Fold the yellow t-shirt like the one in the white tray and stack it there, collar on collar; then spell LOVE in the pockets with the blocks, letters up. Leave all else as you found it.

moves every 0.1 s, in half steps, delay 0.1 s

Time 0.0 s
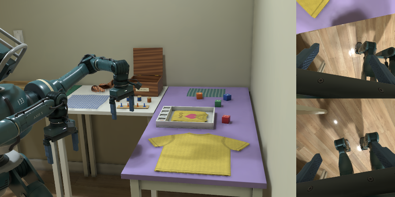C518 R415648545501600499441500420110e372605484 L466638622501600500441500419110e423592684

hold
B500501501
B502503502
B504507504
B505511506
B506514508
B508517510
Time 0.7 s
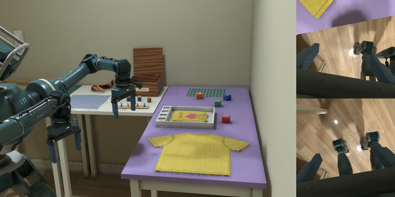C518 R418648547501600500442500419110e376605486 L468638625501600500442500419110e425592686

B510521511
B511524513
B512526515
B513528516
B514530517
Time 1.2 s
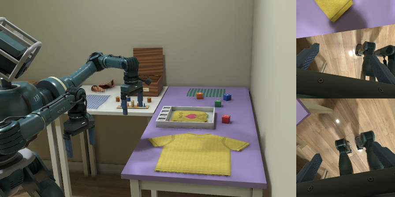C518 R431648558501600499445500416110e392605495 L478638638501600500446500416110e432592697

B515533519
B516535520
B517536520
B517537521
B517537521
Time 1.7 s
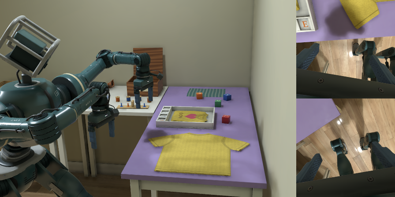C518 R451648575501600500452500412110e416605509 L491638658501600500452500412110e441592714

B517538522
B518539522
B518539522
B518538521
B517536521
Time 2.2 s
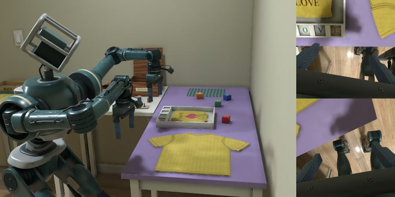C518 R472648596501600500459500409110e443605528 L505638683501600500460500409110e450592734

B516536521
B515535520
B515533518
B515530517
B514528516
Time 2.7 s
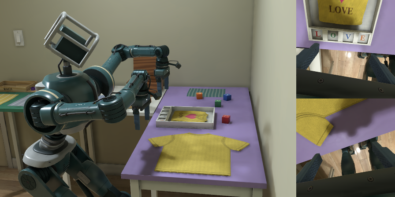C518 R489648618501600500466500406110e465605547 L516639706501600500467500406110e457592753

B512526515
B510524514
B509521512
B508517510
B507514508
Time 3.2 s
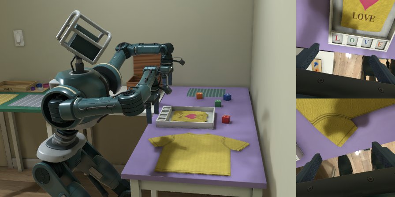C518 R500648634501600500472500404110e481605562 L522638724501600500472500404110e461592767

B505511506
B504507504
B502503502
B505501500
B517500500
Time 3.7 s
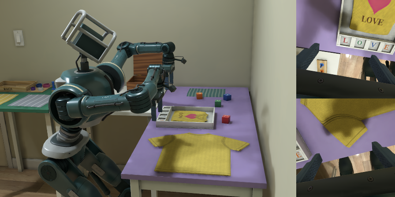C518 R505648640501600500474500404110e487605568 L524639730501600500474500403110e462592772

B532500500
B543500500
B545500500
B537500501
B522500501
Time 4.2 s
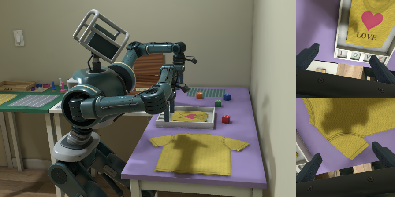C518 R521648635501600500474500404110e503605563 L541639726501600500474500403110e479592768

hold
hold
hold
hold
hold
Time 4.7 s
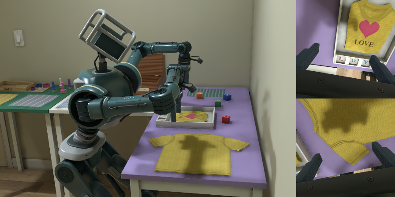C518 R526648634501600500474500403110e508605562 L546638724501600500474500403110e484592766

hold
R496502491500494500497
R495504482500488500494
R493506474500484500500
R489506472500480500495
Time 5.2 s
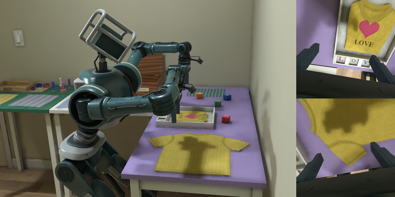C518 R526649631501600500480500402104e508605560 L546638724501600500474500403110e484592766

R490506468500476500500
R489508465500476500495
R487508461500474500500
R486508458500472500494
R485510455499470502500
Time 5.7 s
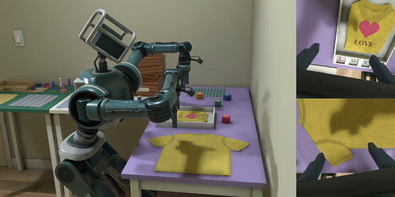C518 R522651621501600500503500400090e504608550 L546638724501600500474500403110e484592766

R484510454499468502494
R485510453500466500500
R484510450500466500493
R482510449500464500500
R482510449500464500494
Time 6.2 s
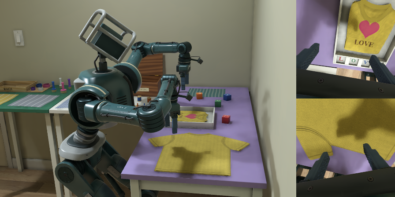C518 R518654607501600500538500407075e496613536 L546638724501600500474500403110e484592766

R482512449499464502500
R482512449499464502494
R482510449500464500500
R484510447500464500493
R484512450500464500500e453502461
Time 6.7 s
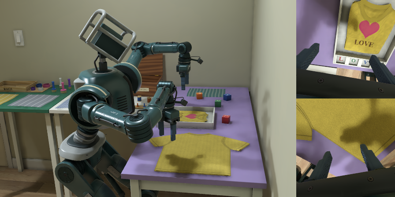C518 R513657592501600500567500426056e484616524 L546638724501600500474500403110e484592766

R484512450500466500495
R485510453500466500500
R485510453500466500494
R485510455499468502500
R486508458499472502496
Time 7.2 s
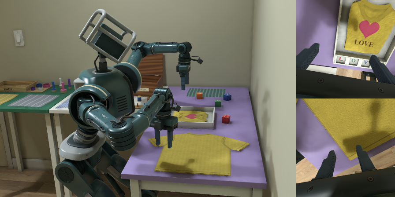C518 R509660580501600501586500449045e473618517 L546638724501600500474500403110e484592766

R487508461500474500500
R487508464500474500496
R490506468500476500500
R490506470498480499500
R491506473498482499500
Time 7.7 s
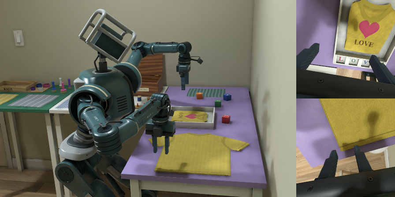C518 R506662570500600500596500471037e461619511 L546638724501600500474500403110e484592766

R492504479500486500500
R497502489500492500500
R499500497500498500497
R500500500
hold
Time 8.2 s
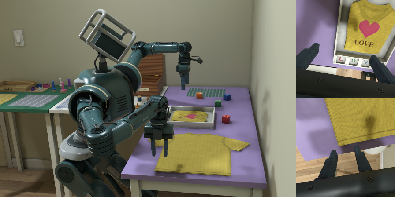C518 R504663566500600500598500479034e456619510 L546638724501600500474500403110e484592766

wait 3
L499504497497500501500
L497510493494500501500
L495516490492502502500
L493524484489504503500e506540509
L494530475483506504500e510556511
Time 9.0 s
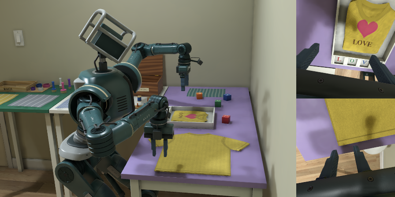C518 R504663566500600500598500479034e456619510 L545640723500600496474497404110e484594767

L493534465481508504500e514560509
L493534451479512503500e517566506
L493534436478516505500e527574498
L491534424476520504500e538578493
L488530410476524504500e549578481
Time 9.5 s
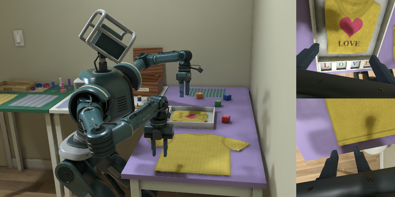C518 R504663566500600500598500479034e456619510 L544649712495598478465478409110e489612769

L487520397477530502500e559570471
L482510382478536501500e570562459
L474504375481540500500e578552447
L467496375484544495500e583542436
L458488379488546493500e583526427
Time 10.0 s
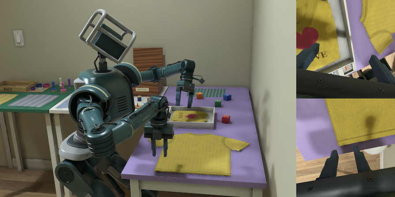C518 R504663566500600500598500479034e456619510 L539655682483591462441460430110e506631759

L450482384492548490500e584510418
L442480393497550486500e581492412
L438482407502550485500e575478410
L436486422506550483500e567466405
L439490436508546479500e555458412
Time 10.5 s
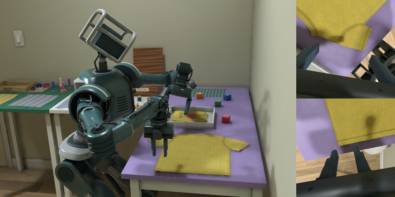C518 R505663566500600500598500479034e456619510 L525651651476592469412466467110e529632736

L442494449511542479500e545450410
L446500462513540480500e534444420
L453502473513536480500e524444428
L461504483513530480500e515450431
L470506491513524482500e509454444
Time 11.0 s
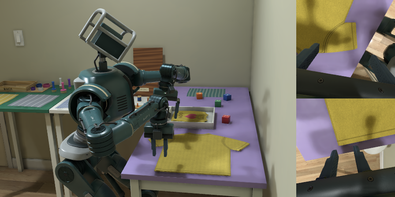C518 R505663566500600500598500479034e456619510 L509650638486598488401487503110e541617712

L477506495512520484500e505460454
L483506497509516486500e502468463
L489506498505510492500e499476476
L496502500503506495500
hold
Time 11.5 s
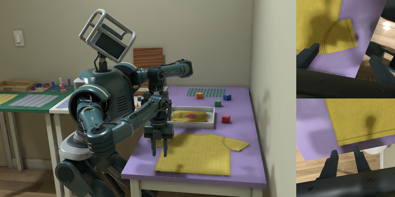C518 R504663566500600500598500479034e456619510 L503651636499600499402499519110e542607700

L500500500
hold
hold
R500504500 L500506500500500500493
R500508500 L497512501500500500483
R500510500 L497518501
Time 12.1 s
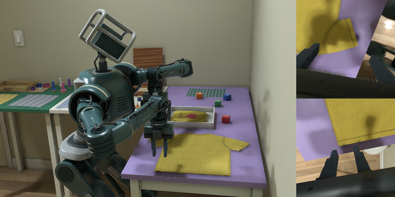C518 R505663566500600500598500479034e456619510 L503652636500600500402500520105e542607699

R501512503 L497522501500500500480
R501514503 L499524502
R500516500500498500500 L499526502500500500482
R500516500 L497528501
R499516502 L497530501500500500479
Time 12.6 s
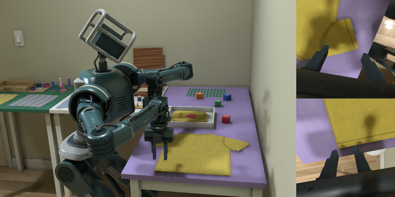C518 R505667566500600500598500480034e456621510 L503659637500600500402500520068e543611699

R501518503 L499532502
R501518503 L499532502500500500480
R500518500 L499532502
R500518500 L499530502
R499516502 L500530500
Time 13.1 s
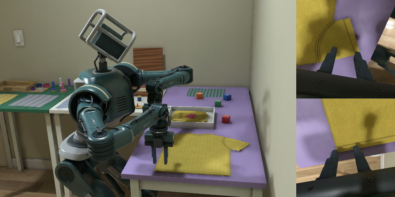C518 R505672567500600500598500480034e456622510 L502668637500600500402500520038e543616699

R501516503 L501528498
R500514500 L498526499499500502500
R500512500 L498522499
R500510500 L500520500
R500508500 L502516501
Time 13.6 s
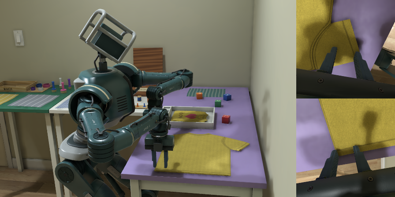C518 R505676567500600500598500480034e456624510 L502675637500600500402500520038e543621700

R500504500
L500502500
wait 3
R500502500 L500502500
R500504500 L500504500
R500506500 L500506500
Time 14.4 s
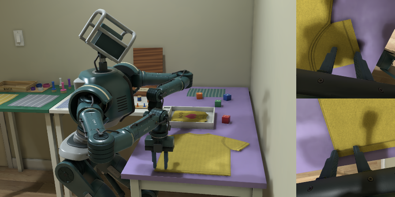C518 R505677567500600500598500480034e456625510 L502677637500600500402500520038e542622700

R500506500 L500506500
R500506500 L500504500
R500506500 L500504500
R500506500 L500506500
R499506502 L500506500
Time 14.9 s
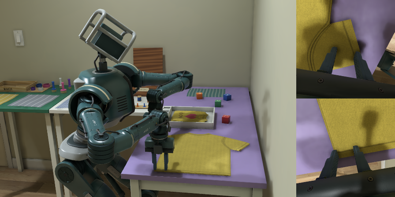C518 R505678567500600500598500480034e456625510 L502678637500600500402500520038e542623700

R499506502 L500504500
R500506500 L500504500
L500506500
R500506500501500503500 L500506500
L500506500
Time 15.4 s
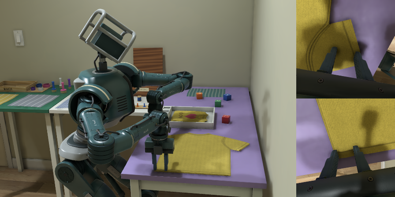C518 R505679567501600500598499480033e456625510 L502680637500600500402500520038e542624700

hold
hold
R500504500
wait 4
R500504500500500500496 L500504500500500500494
R502506501 L503504499
R503506499502500501495 L506506499500500500493
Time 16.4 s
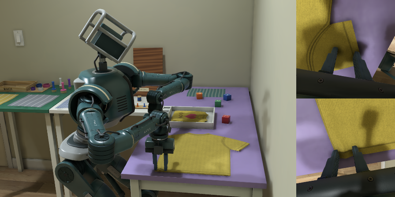C518 R505679567501600499598499480030e456626510 L502680637500600500402500520033e542624700

L506504499
R503504499501500503496 L506504499500500500495
R504506498499500502500
R504506498500500500495 L506506499501500498495
L507504500
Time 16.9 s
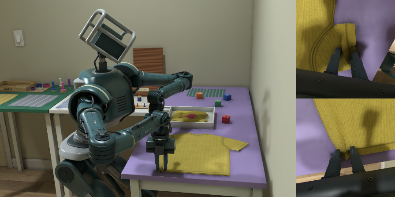C518 R506679567501600500598499480016e457626510 L504680637500600500402500521019e542624701

R503506499501500503496 L507504500500500500495
R506506499 L508506498
R504506498500500500496 L506506499500500500495
R504506498500500500500 L506504499
R503506499499500502497 L506504499501498498497
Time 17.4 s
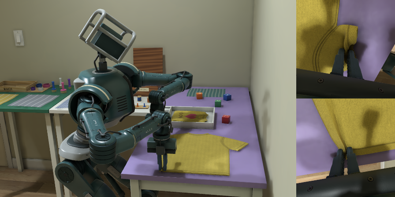C518 R507679567500600500598499480008e457626511 L505680636499600499402500521009e542624701

R506506499 L508506498
hold
R504506498 L506504499
R504504498 L506504499
R503506499502500501490
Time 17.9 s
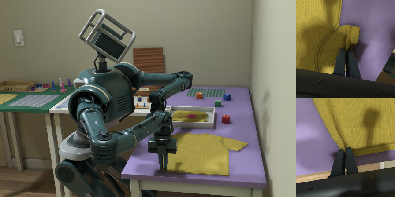C518 R508679567500600499598500480005e458626511 L506680636500600500402500520005e542624701

R503506499 L504504500500500500500
hold
L503506499
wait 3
R500504500 L503500499502500501500
R501502498501502503500 L504494500501500503500
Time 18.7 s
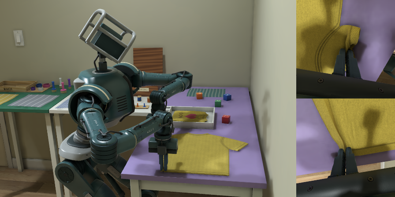C518 R508679567500600500598500480004e458626511 L506679636500600500402500520005e542624702

R503500499501502506500 L506488499501500503500
R503498499501500506500 L507484497502500504500
R503496499502500508500 L507482497501500506500
R503494499502500508500 L508478498501500506500
R504494500502500508500 L513476499501500506500
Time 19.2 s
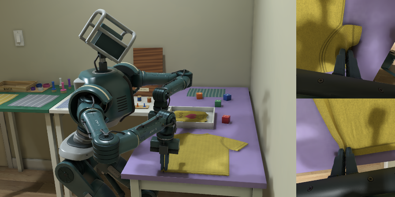C518 R508678566494600501598506480004e460626511 L508675636495600501402495520005e542622702

R506492499502500508500 L517476496503500507500
R506492499501500510500 L519476496502500508500
R506492499503500511500 L520476494502500508500
R508492498503500511500 L524476496502500508500
R508494498503500511500 L527476495502502508500
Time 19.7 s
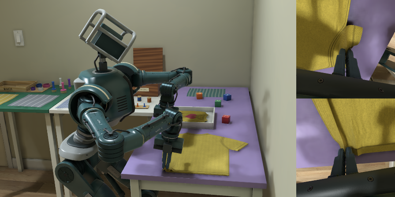C518 R510676566485599503597516480004e463626513 L513668635488599502403488520005e542619704

R508494498504500512500 L530478493502500508500
R509494496503500514500 L533480492502500508500
R511494497501500513500 L536482492504500509500
R511496497501500513500 L539486491504500509500
R511496497501500513500 L539490491502500508500
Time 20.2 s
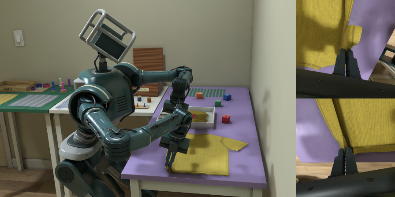C518 R513674566473596506594527481004e469626515 L522663633480598505404479520004e542618704

R511496497503500514500 L539494491501500510500
R511498497503500514500 L539498491503500511500
R514500497504500512500e521492511 L541502491504500509500
R513500499503500511500e521486511 L541506491502500508500
R511500497501500513500e521486511 L539510491502500508500
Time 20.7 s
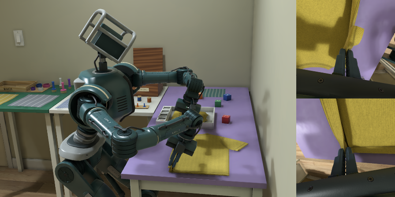C518 R516673565461592509590540482004e474625518 L533662630470595507407470519004e543618701

R509502496503500514500e521488511 L536514492502500508500
R509504496501502513500e519494512 L533516492502500508500e501506484
R510502499503500511500e522494514 L530518493502500508500
R508504498503500511500e516496512 L528520494502500508500
R508504498503500511500e516498512 L525522494502500508500
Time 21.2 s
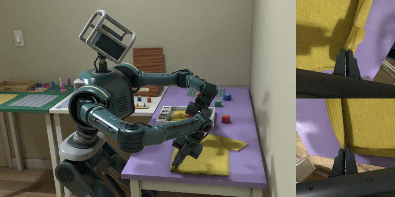C518 R519674564451586511585550482004e480622521 L542666629462592508410461519004e543620696

R506506499503500511500e516494512 L522522495502500508500
R506506499503500511500 L519524496502500508500
R506502499502500508500e517490511 L517520496501500506500
R503504499502500508500 L512520496501500506500
R503502499502500508500e511496509 L511518497501500506500
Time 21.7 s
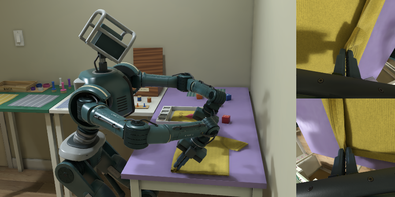C518 R520675564443581512579559483004e484621525 L548672627455589510413454518004e542624691

R503504499502500508500e514490511 L508516498502500504500
R502506501500500507500 L506518499502500504500
Re507494507 L504514500
R501500498501500503500 L503508499501500503500
hold
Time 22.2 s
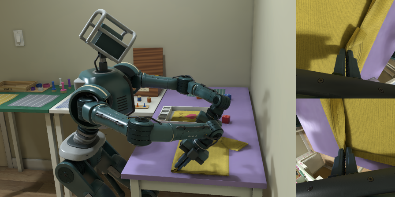C518 R521675564438577513576563484004e487620527 L550676627452587511415451518004e542626687

hold
hold
L500500500
hold
R500500500500500500510 L500500500500500500503
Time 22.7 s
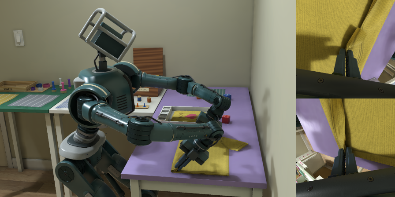C518 R521676564438577513575564484004e488619527 L550677627451587511415450518004e542626687

R500500500499500497503 L500498500499500497500
R500498500499500494500e496486495 L500498500497500493504
R500498500498500492500 L500498500497500493500
R500498500497500489508 L502498501497500493505
R500498500497500489500 L503498499498500492500
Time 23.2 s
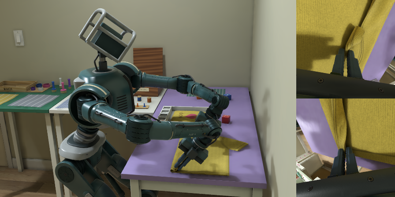C518 R521676564441580512578560483005e487617526 L550676627455589510413454518012e542626688

R502498501499500490511 L503498499498500492505
R503498499499500490500 L500498500498500492500
R503498499497500489500 L502500501496500491500
R502500501496500488500 L503500499496500491500
R503500499497500486503 L503500499497498489503
